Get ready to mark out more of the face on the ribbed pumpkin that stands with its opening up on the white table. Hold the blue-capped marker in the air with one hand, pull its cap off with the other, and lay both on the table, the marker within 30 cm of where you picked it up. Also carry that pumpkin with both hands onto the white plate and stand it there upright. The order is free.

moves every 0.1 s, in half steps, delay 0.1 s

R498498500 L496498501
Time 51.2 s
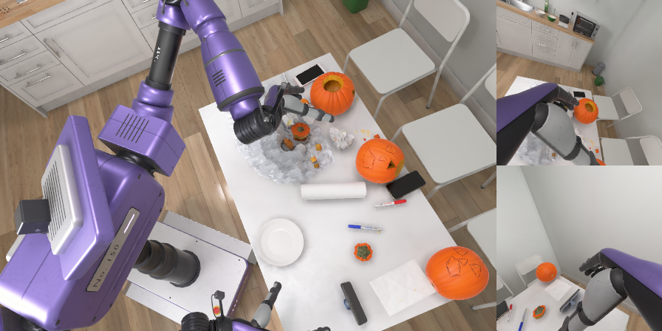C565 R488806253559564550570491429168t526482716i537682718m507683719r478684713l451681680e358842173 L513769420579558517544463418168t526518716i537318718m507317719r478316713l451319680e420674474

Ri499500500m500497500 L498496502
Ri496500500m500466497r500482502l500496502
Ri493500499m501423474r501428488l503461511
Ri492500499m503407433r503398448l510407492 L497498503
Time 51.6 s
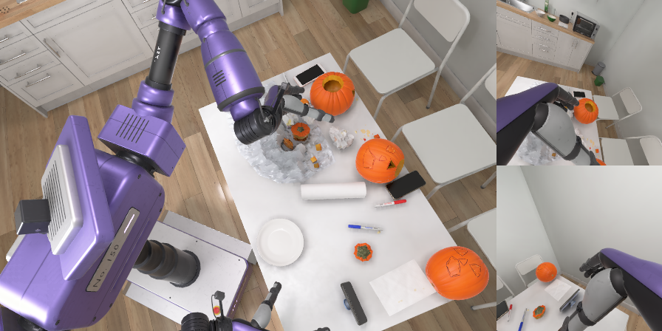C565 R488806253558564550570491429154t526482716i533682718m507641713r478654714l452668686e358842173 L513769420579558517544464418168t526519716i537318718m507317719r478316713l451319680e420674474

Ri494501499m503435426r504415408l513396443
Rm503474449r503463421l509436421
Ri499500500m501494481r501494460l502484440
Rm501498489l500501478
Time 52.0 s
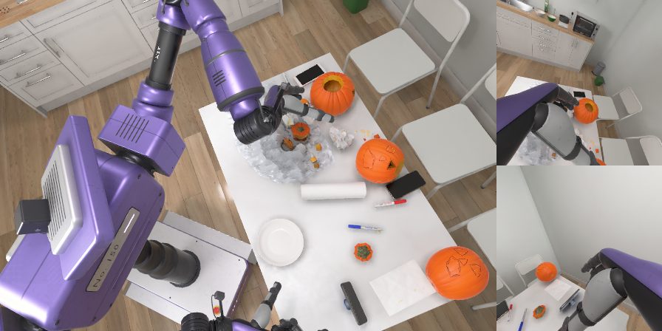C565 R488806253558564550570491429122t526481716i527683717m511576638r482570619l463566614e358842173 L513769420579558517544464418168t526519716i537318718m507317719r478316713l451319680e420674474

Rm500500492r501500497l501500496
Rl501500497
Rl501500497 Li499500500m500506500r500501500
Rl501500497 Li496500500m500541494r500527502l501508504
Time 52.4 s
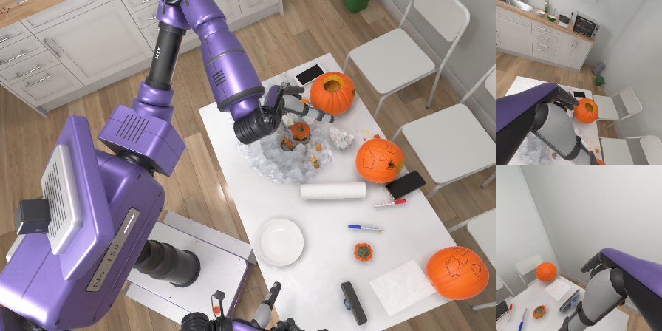C565 R488806253558564550570491429122t526481716i527683717m511576630r483570616l463567607e358842173 L513769420579558517544464418168t526519716i537318718m507318719r478316713l451319680e420674474

Rl501501498 Li492500499m501588463r501575485l503547510
Li491500499m503588430r503606436l511600484
Rl500501498 Lm504554427r504578409l511600435
Lm503519457r502532433l507555418
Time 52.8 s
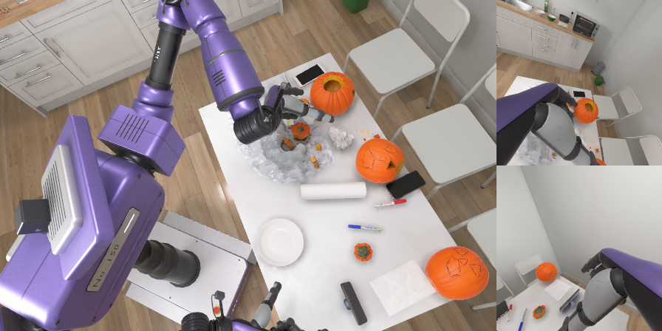C565 R488806253558564550570491429122t526481716i527683717m511576630r483570616l463568605e358842173 L513769420580558516544463418125t526519716i527318717m510418651r481427650l461422661e420674474

Lm501505486r501504473l501509445
Lm500502491r501501496l499496484
Lr501500496l501499495
Lr501500496
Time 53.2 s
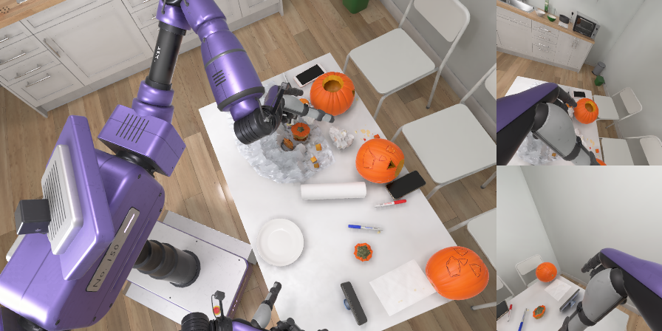C565 R488806253558564550570491429122t526481716i527683717m511576630r483570616l463568604e358842173 L513769420579558517544463418122t526519716i526318717m511423631r483431623l462431607e420674474

Lr500498493e522484471
Lr500500497e516470460
Lr500499497e511460455
Le510458451
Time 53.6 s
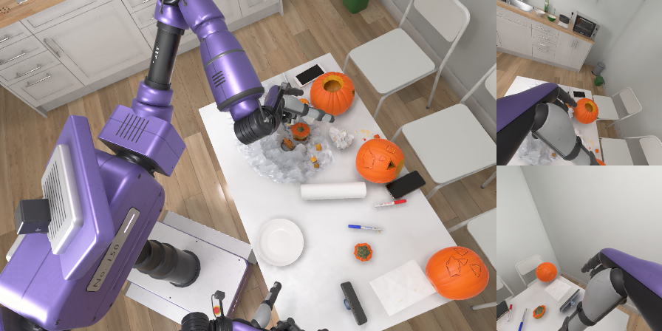C565 R488806253558564550570491429122t526481716i527683717m511576630r483570616l463568604e358842173 L514769420580558517544463418122t526519716i526318717m511424630r483431617l463432605e418670471

Le510460451
Rt500506501i500486502 L496498501t500494501i500514502
R499498504t500512501i500481502 L500502498496500501500t500488501i500519502
R500498508t500512501i500484501 L501508496490498502500t500488501i500516501e536520498
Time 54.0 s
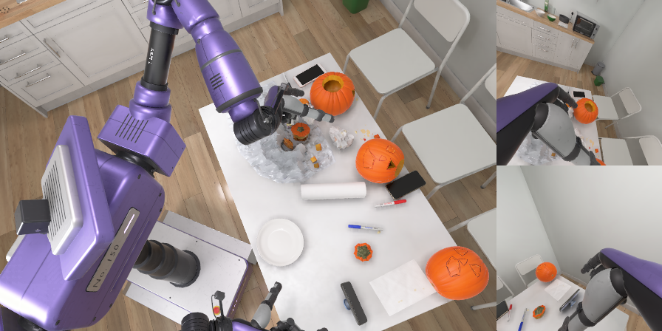C565 R488806253558564550570491429108t526488717i527669719m511576630r483570616l463568604e358842173 L513770419580558516544463418108t526512717i526332719m511424630r483430616l463432605e416665467

R501500512498502500500t500513500i500488500 L506518491482498504500t500487500i500512500
R503502514496502501500t500513500i500487500 L508526482477496505500t500487500i500512500
R506504517t500513500i500487500 L511534477471496506500t500487500i500512500
R506504519496502499500t500513500i500488500 L517540472466496505500t500487500i500512500
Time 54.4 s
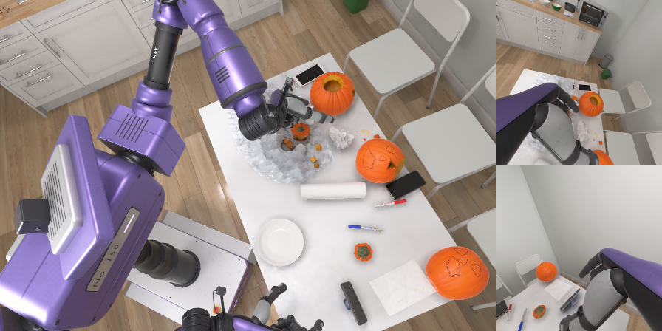C565 R490807256559565549570490429083t527505718i527652719m511576630r483570616l463568604e360842176 L516775415577563509548452427083t527495718i527348719m511424630r483430616l463432605e418673474

R505504523496502499500t500512500i500488500 L517544472464496506500t500488500i500512500
R505504525496502501500t500511500i500488500 L516546470462496506500t500488500i500512500
R509504521496502501500t500511500i500488500 L516544468460496506500t500489500i500512500
R509504521496502501500t500511500i500488495 L514544468460496506500t500489500i500512496
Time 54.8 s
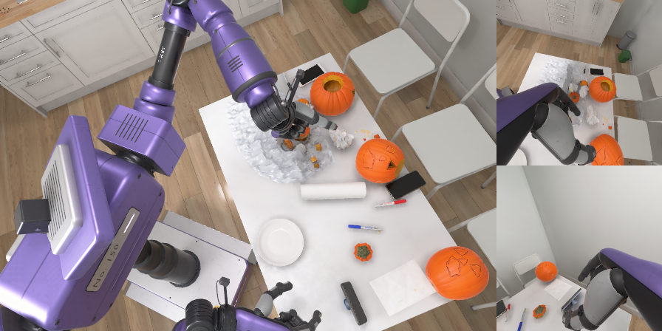C565 R492809260559566546568488428060t527520718i527636719m511576630r483570616l463568604e364842180 L519786407573568496555437444060t527480718i527363719m511424630r483430616l463432605e422687483

R507504523496500501500t500511500i500488488e516492509 L515546472462496504500t500490500i500512489
R505502523496500501500t500510500i501488481e516492507 L515546472462496504500t500490500i502512482
R507502521496502499500t500510493i502490484e517492511 L515546472462496504500t500490493i502511484
R507504521496502501500t500510487i502490491e515496513 L515546472462496506500t500490487i502510490
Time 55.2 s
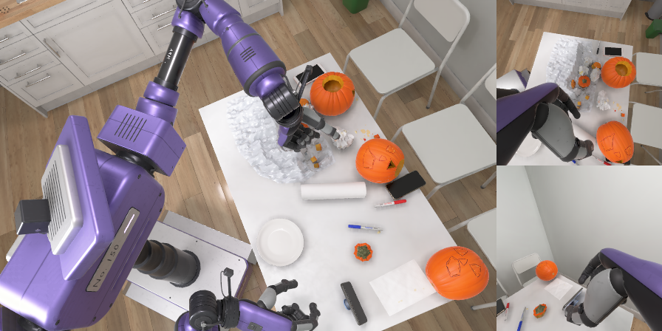C565 R493810264560568543568486428037t527534716i528619700m511576630r483570616l463568604e367841183 L523796399571568481560427466038t527466716i529381701m511424630r483430616l463432605e423707493

R507506523494502501500t501509483i500497498 L511548477462494506500t501491483i501509497e517582521
R506504519t501509485i500495500 L510544479464494506500t502491484e512568516
R504502518t502510491 L505534487472496504500t502489491e509540506
R503500512498500500500t502509496 L502526489480498502500t501491496e510512498
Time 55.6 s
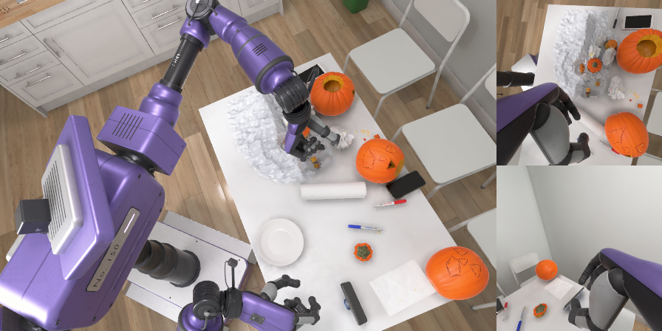C565 R495811268560569540567485427022t528547697i529614698m511576630r483570616l463568604e370840187 L527805392569565467565425487021t529453696i530388698m511424630r483430616l463432605e423725499

R502502510t500501502i501495498m500500499r500501498l500500499 L500522492482498500500t500494500e508524500
R503500514498500498500t499494502i500498500m500500501r500501500l501500500 L499526488480498502500t499502503i501506498m500500498r500499498l500500498e519572502
R504502520496502499500t500498499i500499500 L502534481477494507500t499508502i500501499m500500501r500500499l501500500e531602500
R504504520496502501500t501502497m500501501r500500501 L506536480479492509500t501497499m500500501e538624496
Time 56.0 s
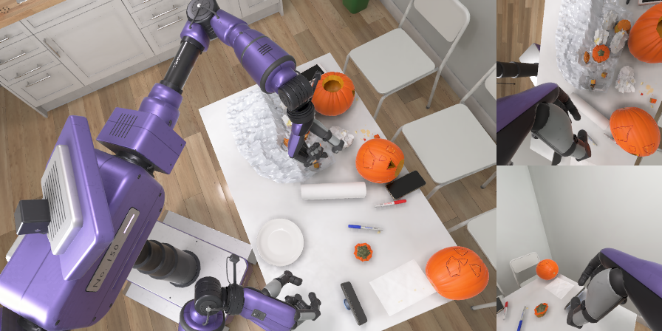C565 R496812271560570538566483427021t528546698i530612698m511575630r483571615l463568604e372840189 L529811387568561460567426501018t528452698i530392697m511424629r483429615l463432603e422732500

R505502513498502500500 L503528487486492509500l500500501e541646491
R502500510498500500500t500503500 L499518494491492508500e546662484
R500502510498500500500t501506499i501495498m500500499r500500499l500500499 L498516498495490507500e548676475
R502500510498500500500t501513497i502488495m500500495r499500495l500501496 L500518492495490505500e549704463
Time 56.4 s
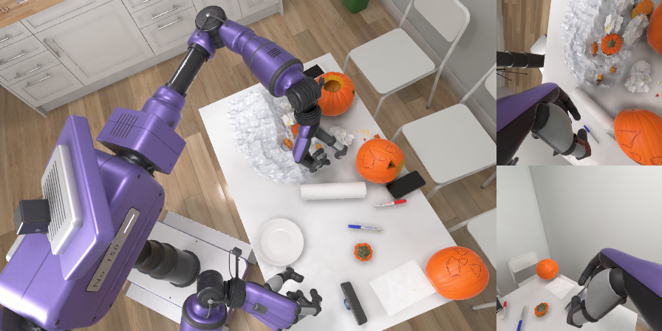C565 R497813273560571537566482427016t529551696i530611698m511576629r483571615l463568604e374839192 L531816383567563460572431512013t529446696i530390698m511424630r483430615l462432604e427747500

R502500510t500502499i500498499m500500501r499500500l500501500 L503516487493490506500e548686457
R503502512498500500500t500498501i499504502l500500501 L508518480496486509500e561660440
R503500514498502498500t499495502r500500503 L513512473498482511500e569626430
R503502514496502501500i499503501 L513512466499478515500
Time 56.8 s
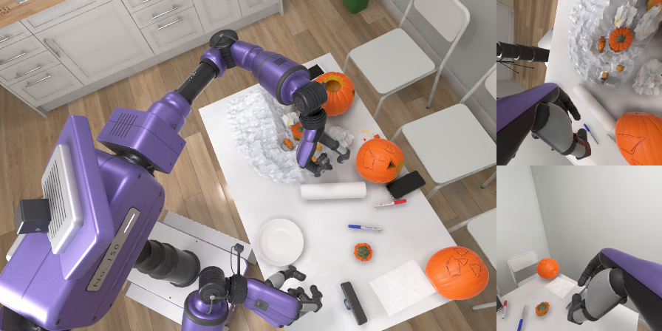C565 R498813275560572535565481426013t530554695i530610698m511576630r482570615l462568604e376838194 L533819379565567463575438520013t530446696i530389698m511424630r483430615l462432604e435773493

R506504519496502501500 L517518464500474518500
R507504523 L520520461500472520500
R507504521496502501500 L521520457501472522500
R506504519496502499500 L521520457499472523500
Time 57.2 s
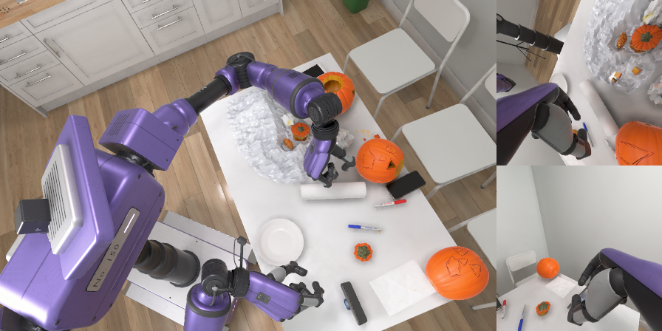C565 R500815279560573532564480426014t529553696i530611698m511576630r482570615l462568604e378837198 L538825371558578476580451535013t530446696i530389698m511424630r483430615l462432604e449788477

R507504521496500499500 L522520459499472523500
R507504523496500501500e514490509 L522524460499470523500
R507502523496502501500e521480504 L524522458498470521500
R507504521496502501500e522476497 L522524460498472521500
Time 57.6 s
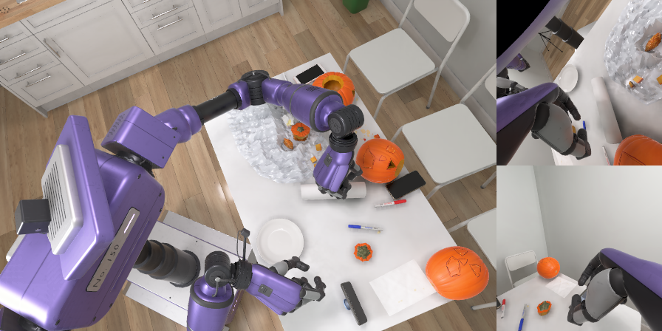C565 R502816283561574529563477426014t529553696i530611698m511576630r482570615l462568604e381835201 L542831363546588487579467552013t529446696i530389698m511424630r483430615l462432604e460795461

R507506523496500501500e522476495 L523522462498472521500
R507504521496500501500e523474495 L523524462498472521500
R507504521496500501500e522472497 L524524460500472520500
R507502521496500501500e522472497 L525526462500472520500
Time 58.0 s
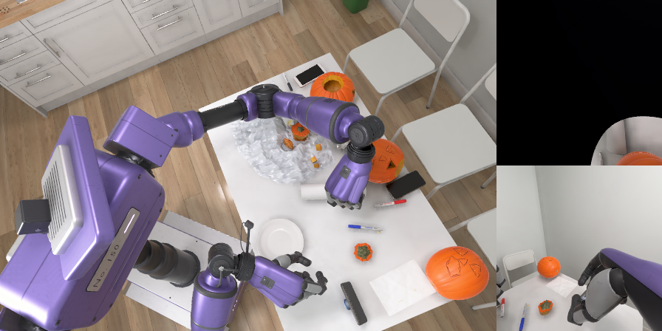C565 R504817287561575526562475426014t529553696i530611698m511576630r482570615l462568604e386830201 L547837355529595495571481567013t530446696i530389698m511424630r483430615l462432604e468799447

R507504521497500503500e522472499 L525524462500470518500
R507504521497500503500e523472501 L525526464498470519500
R507502521496502501500e521472502 L525526466498472519500
R507502523496500501500e521472502 L525526466498472519500
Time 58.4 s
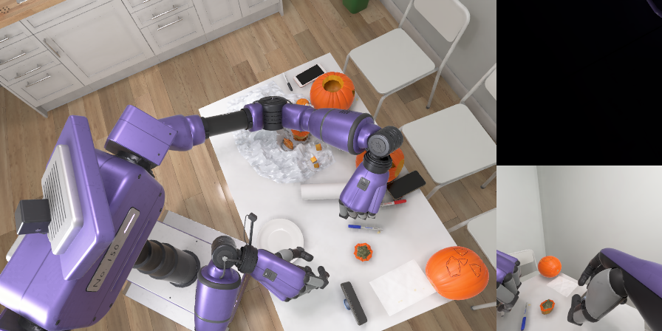C565 R506819291561576523561473425014t529553696i530611698m511576630r482570615l462568604e392824203 L551842347511599500558494581013t530446696i530389698m511424630r483430615l462432604e474800433

R507504523496500501500e521474504 L525526464500472518500
R507506521497500503500e521472504 L525528464500470518500
R507504521497502503500e519472504 L525528466500470518500
R507502521496500501500e520472506 L526526468500472518500
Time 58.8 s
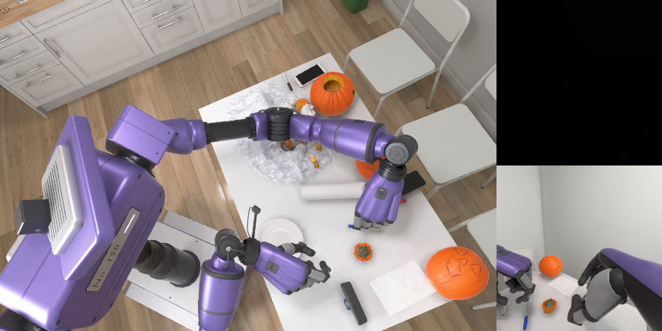C565 R508820295561577520560471425014t529553696i530611698m511576630r482570615l462568604e396818205 L556848339492600501540503592013t530446696i530389698m511424630r483430615l462432604e478800421

R505502522496500501500e518474506 L526528468499472516500
R506504517496500501500e517474504 L524528468499474516500
R506502517496500501500e517472503 L517524476499478513500
R503502514e515474501 L513516483500482508500
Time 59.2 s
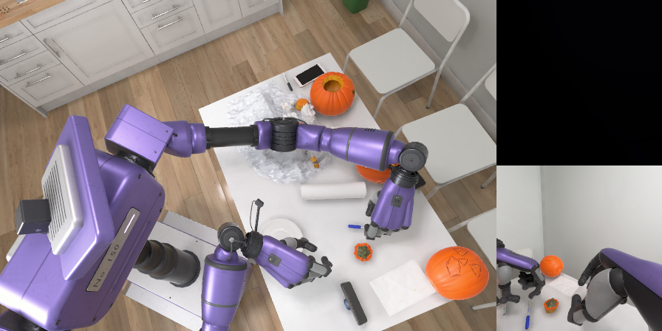C565 R510822299561577517559469426014t529553696i530611698m511576630r482570615l462568604e401811207 L560854332475597498522508597013t530446696i530389698m511424630r483430615l462432604e482797408

R500498510498500502500e511476496 L506510491500486502500
R499498504e509480492 L503504495500492498500
R498498502e504490491 L498502498499496496500
hold
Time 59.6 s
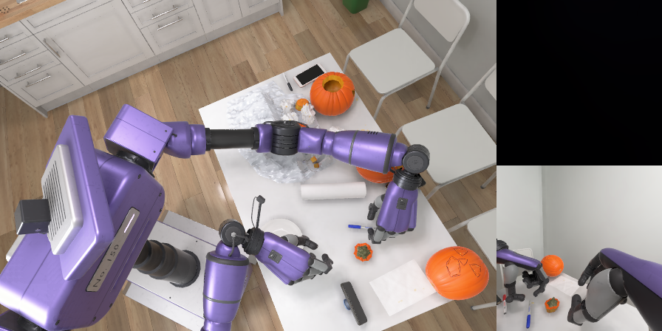C565 R510822301561578516559469426014t529553696i530611698m511576630r482570615l462568604e403807207 L562855330472596496515508598013t530446696i530389698m511424630r483430615l462432604e482797407

L497500503
hold
hold
hold
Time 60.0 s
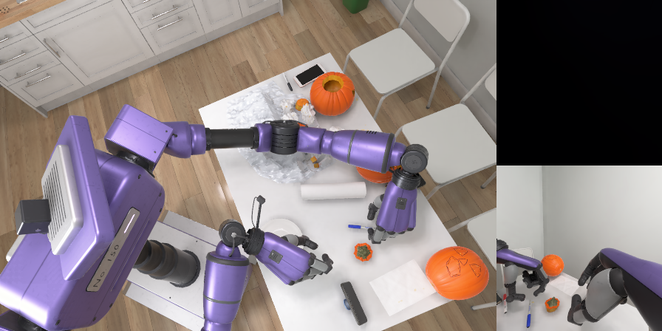C565 R510822301561578516559469426014t529553696i530611698m511576630r482570615l462568604e403807207 L562855330473596496515508599013t530446696i530389698m511424630r483430615l462432604e482798408

R496498501
L496496501
R496496501
hold
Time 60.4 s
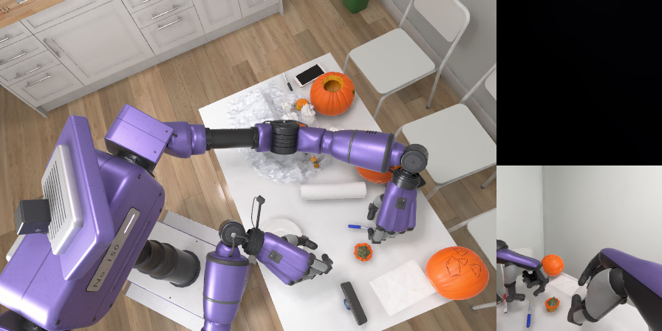C565 R510822301561578516559469426014t529553696i530611698m511576630r482570615l462568604e403807207 L562855330473596496515508599013t530446696i530389698m511424630r483430615l462432604e482798408

hold
L494504501
Ri501500500m499500500 L494512501
L494524501
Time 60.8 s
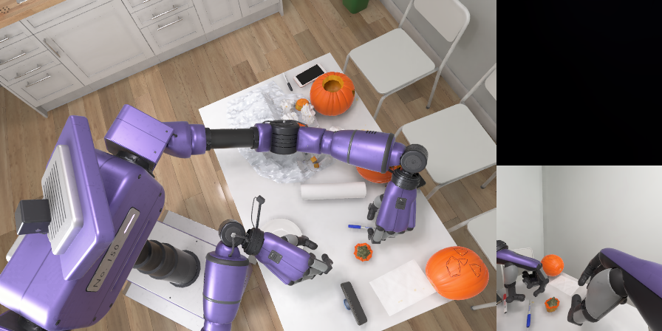C565 R510822301561578516559469426014t529553696i530611698m511576630r482570615l462568604e403807207 L561857330473596496515508599013t530446696i530389698m511424630r483430615l462432604e481799408

L495534503
Ri499500500 L491544504
Rm501500500 L491546504
L492542502
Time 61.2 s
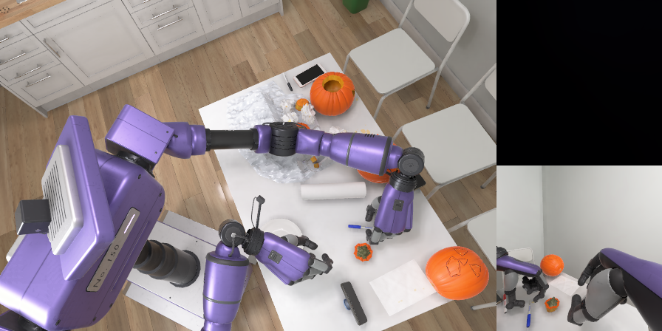C565 R510822301561578516560469426014t529553696i530611698m511576630r482570615l462568604e403807207 L561866331473596496515509598013t530446696i530389698m511424630r483430615l462432604e480802408

L494534501
L494524499
L494516501
L496508501
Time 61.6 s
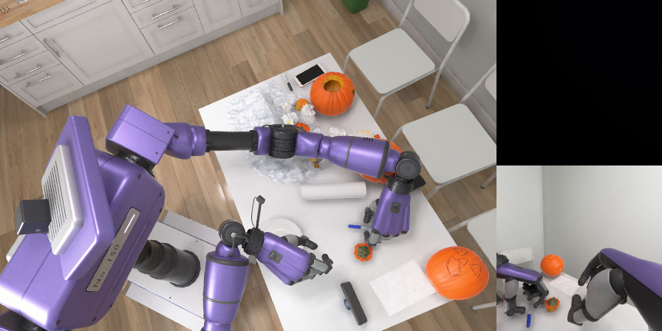C565 R510822301561578516560469426014t529553696i530611698m511576630r482570615l462568604e403807207 L560872331473596496515509598013t530446696i530389698m511424630r483430615l462432604e479804407

hold
L496500501
Lm499500500
L496498501
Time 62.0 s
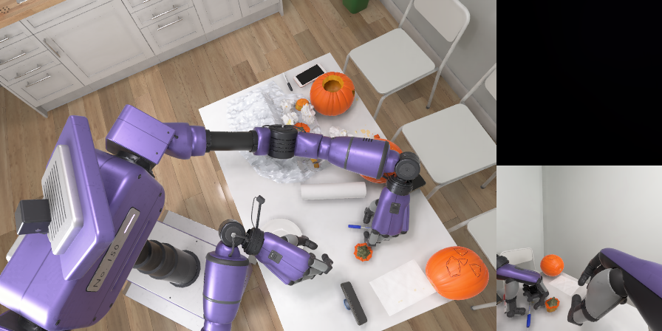C565 R510822301561578516559469426014t529553696i530611698m511576630r482570615l462568604e403807207 L560873331473596496515508598013t530446696i530390698m511424630r483430615l462432604e479805407

hold
hold
Li501500501
hold
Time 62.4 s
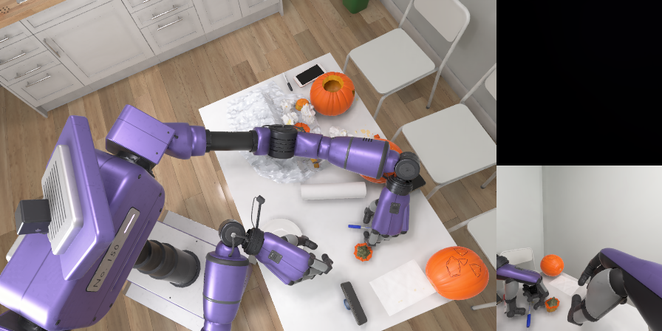C565 R510822301561578516559469426014t529553696i530611698m511576630r482570615l462568604e403807207 L560873331473596496515508598013t530446696i530389698m510424630r483430615l462432604e479805407

L496496499
hold
hold
hold
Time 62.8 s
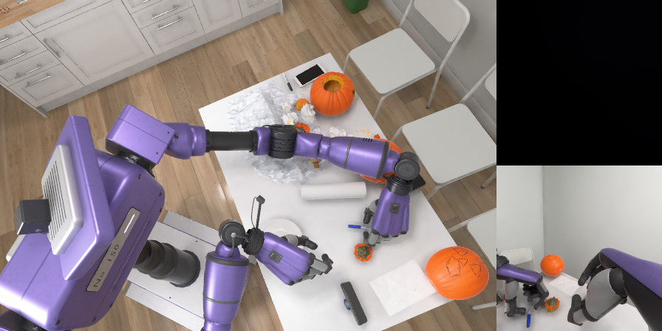C565 R510822301561578516559469426014t529553696i530611698m511576630r482570615l462568604e403807207 L560873330473596496515508598013t530446696i531389699m510424630r483430615l462432604e479805407

L496502501i499500500
L496504501m501500500
L496504501
hold
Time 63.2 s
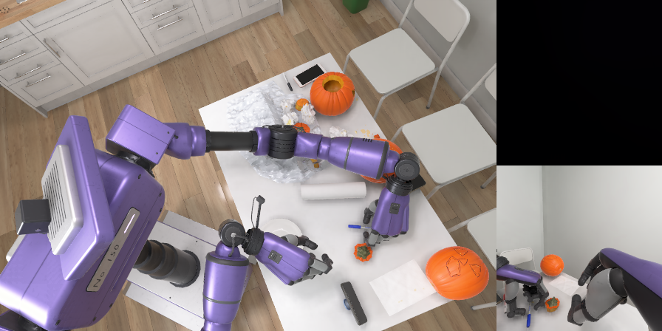C565 R510822301561578516559469426014t529553696i530611698m511576630r482570615l462568604e403807207 L560874331473596496515508598013t530446696i530389699m511424630r483430615l462432604e479805407

hold
L496502501
L496504501t499501500
L496504501i499500499
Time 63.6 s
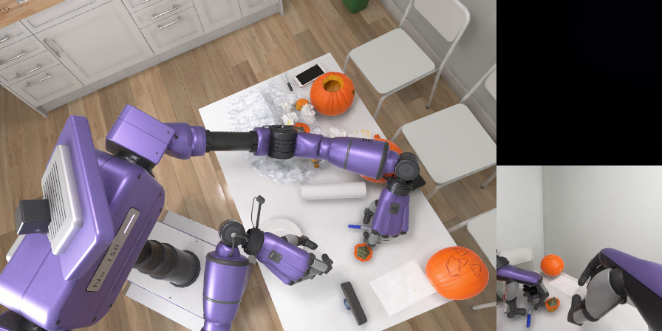C565 R510821301561578516559469426014t529553696i530611698m511576630r482570615l462568604e403807207 L560874331473596496515508599013t530446695i530389699m511424630r483430615l462432604e479805407

hold
L496504501
hold
Lt499497500i501504500
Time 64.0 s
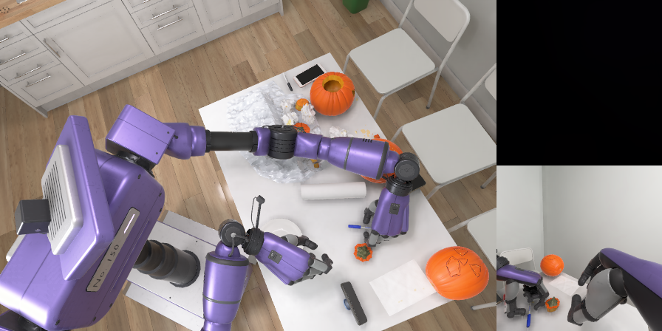C565 R510822301561578516559469426014t529553696i530611698m511576630r482570615l462568604e403807207 L560874331473596496515508599013t530446695i530389698m511424630r483430615l462432604e479805407

L496502501t499496500
Li500505500
L496500499i500505500
Li500505500
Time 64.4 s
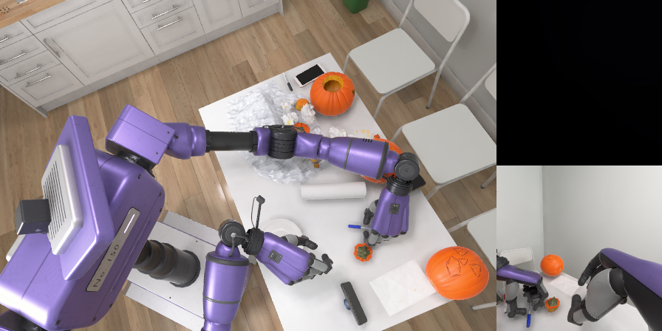C565 R510822301561578516559469426014t529553696i530611698m511576630r482570615l462568604e403807207 L560874331473596496515508599007t530442695i530394698m511424630r483430615l462432604e479805407

Lt500498501i501505500
L496500501t500498501i501505500
Lt500497501i501505500
Lt500496500i500505500
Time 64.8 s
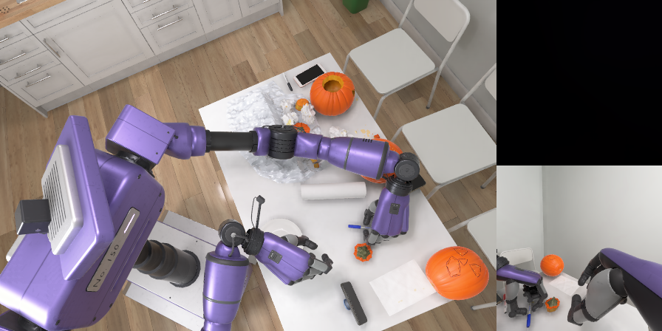C565 R510822301561578516559469426014t529553696i530611698m511576630r482570615l462568604e403807207 L560874331473596496515508599002t530440696i531400698m511424630r483430615l462432604e479805407

Li500505500
Lt499496500i500506500
Lt499497500i500506499
Lt499496500i501505499m499499500
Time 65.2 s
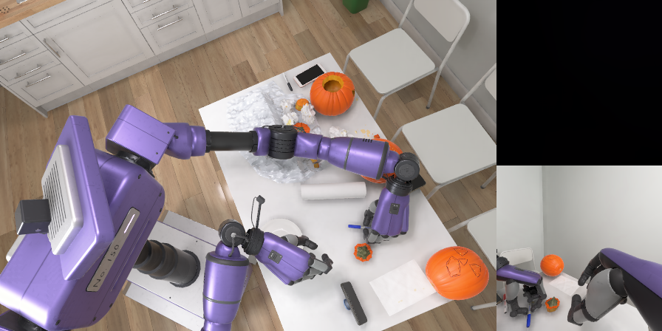C565 R510822301561578516559469426014t529553696i530611698m511576630r482570615l462568604e403807207 L560874331473596496515508599000t530436696i531405699m511424630r483430615l462432604e479805407

Lt500500499i500502498m500499500l501500499
Lt501498499i501504498m500499497r499499496l501499497
Lt500498499m500501494r500500495l501499495
Lt500497499m500501494r500500495
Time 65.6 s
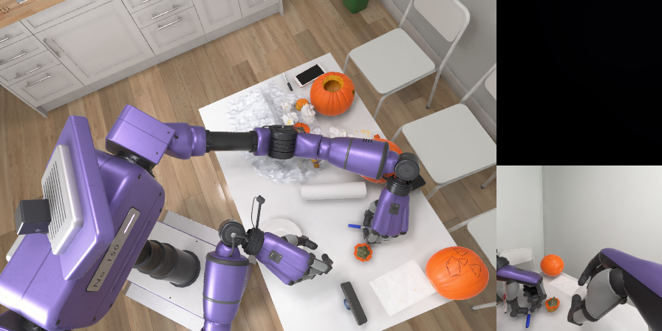C565 R510822301561578516559469426014t529553696i530611698m511576630r482570615l462568604e403807207 L560874330473596496515508599000t530436695i532406698m511424626r483429612l463431601e479805406

Li500504498m500500494r500500495l500499496
Lt500496499m500499495r500499496l500499496
Lm500499496r500499496l500499496
Lr499498497
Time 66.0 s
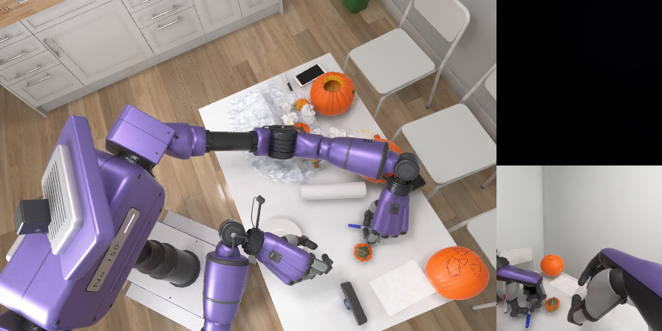C565 R510822301561578516559469426014t529553696i530611698m511576630r482570615l462568604e403807207 L560874330473596496515508599000t529436695i532406698m511423619r483429607l462430596e479805406

hold
L496496501
L496492501
L496484501
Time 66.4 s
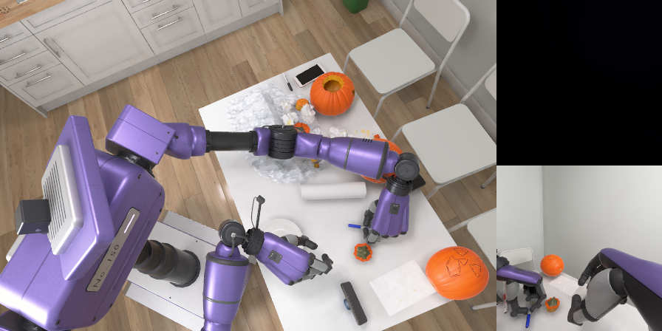C565 R510822301561578516559469426014t529553696i530611698m511576630r482570615l462568604e403807207 L560874331473596496515508599000t529435695i532407698m511423618r482428605l462429595e479805407

L498480500
L498480500t501496499m500499497r500499497l501499498
L496486501t501497499i500502500
Lm500500498r500499499l501500499
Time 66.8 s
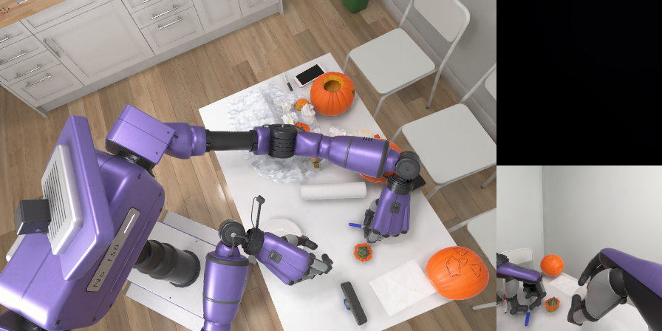C565 R510822301561578516559469426014t529553696i530611698m511576630r482570615l462568604e403807207 L560870331473596496515508599000t529435695i532407698m512422616r483427603l462428593e479804407

hold
Lm500500501l501501501
hold
L496496501i500503499m500500502r500500501l501500501
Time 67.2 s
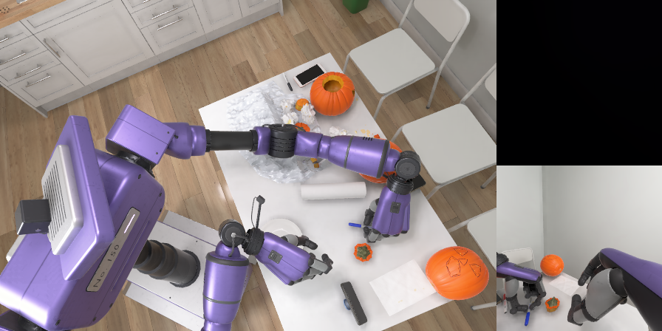C565 R510822301561578516559469426014t529553696i530611698m511576630r482570615l462568604e403807207 L560870331473596496515508598000t529435696i532407698m512423616r483427604l462429594e479804407

L496488501t501493497i501506497m500500501
L496480501t502491496i502508495m500500498r500499498l501499499
L493466497500498500500t502490496i502509496m500499496r499499496l500499497
L491456496500494500500t502489496i502510496m500499496l500499497
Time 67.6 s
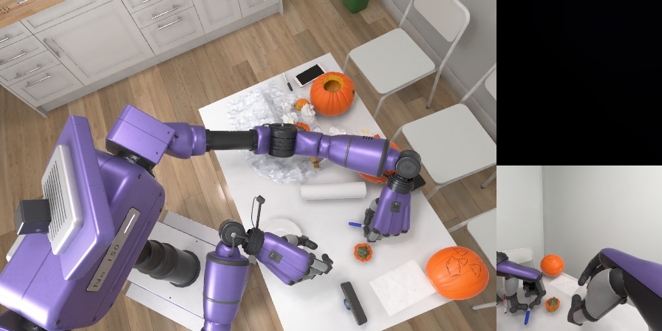C565 R510822301561578516560469426014t529553696i530611698m511576630r482570615l462568604e403807207 L560867330473596496515508599000t530435695i532407698m512422615r483427602l462428593e479804409

L484448493500486500500t502488496m499499497r499498497l500499497e500496510
L478448490498480500500t502487495i501510495e491506526
L471454488498474500500t502487494i501511494r500499499l501500500
L466460485496470501500t502486494i502511494m500501501r500500501
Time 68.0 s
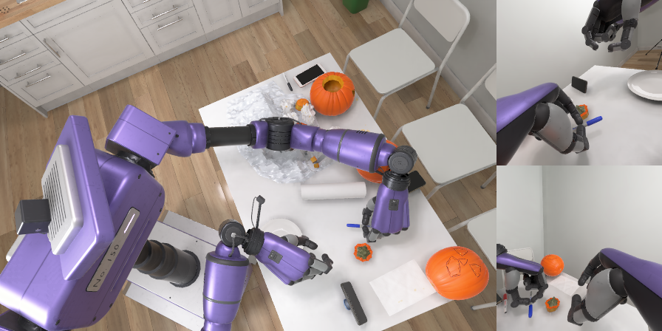C565 R510821301561578516560469426014t529553696i530611698m511576630r482570615l462568604e403807207 L556856328475597494501507600000t529435696i532408698m511422612r482425600l462427590e475807420

L462464484497468503500i502512494m500501502r500501501l501501502
L462464484495466503500t503485493r500501502
L462464484495466503500i503513493m500500502l501501502
L460464484495468503500t503484493
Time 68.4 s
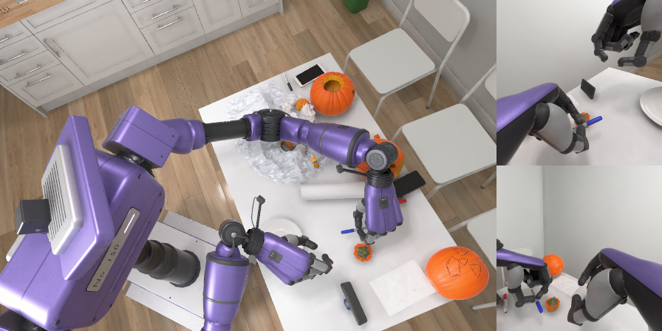C565 R510822301560578516560469426014t529553696i530611698m511576630r482570615l462568604e403807207 L548849323478597487476508597000t529435696i532408698m511423614r482426602l462428592e466813434

L461464482496468501500t503483492i503514492
L461464482496468501500
L459466482497470503500
L462466484497472503500t503482491i502515491m500500499r500500499l501499499
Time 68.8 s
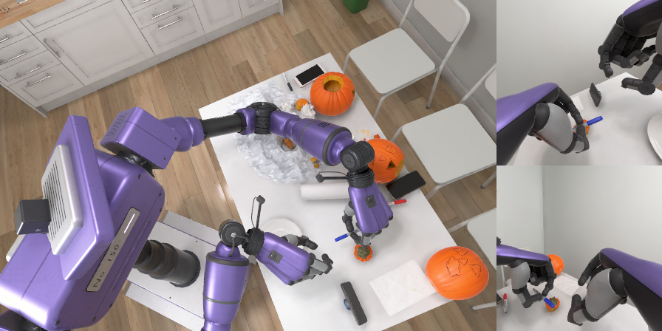C565 R510822301560578516560469426014t529553696i530611698m511576630r482570615l462568604e403807207 L541841319483597480452509587000t530435696i533408698m511423615r482426602l462429593e459816444

L468472484497476503500
L475476487498480500500t503481491i503516491r500499498
L482484492498488502500
L487490495498494502500t503479490i503517490m500499499l500500499
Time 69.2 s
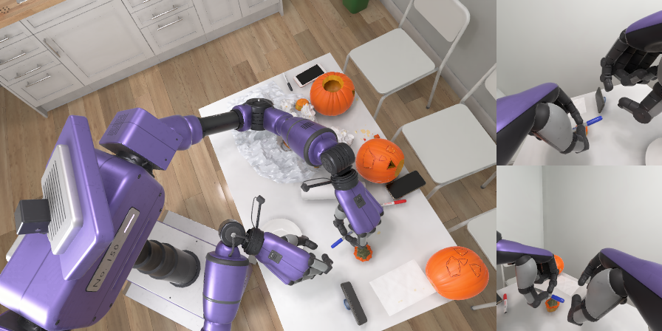C565 R510822301561578516560469426014t529553696i530611698m511576630r482570615l462568604e403807207 L536836316486596477438510578000t530435696i534408698m511423614r483426601l462428592e456817448

hold
Lt504478489i502518489m500500498r500500498
Lt505479490i503518490m500500498l501499499
Lt504481491i502515492m500500498r499499498l501499498
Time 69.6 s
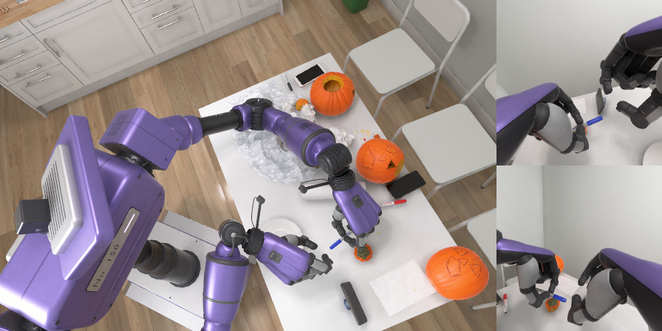C565 R510822301561578516559469426014t529553696i530611698m511576630r482570615l462568604e403807207 L535836315486596476438510578000t529434696i533408698m511422612r483426600l462428590e456817448

R498500502 Lt503485493i500512494m500499497r499498497l500499498
R503504505500502500500e504494499 Lt503488494i501509496
R508510510e511482504 Lt504488494
R521520520500506500500e519464514
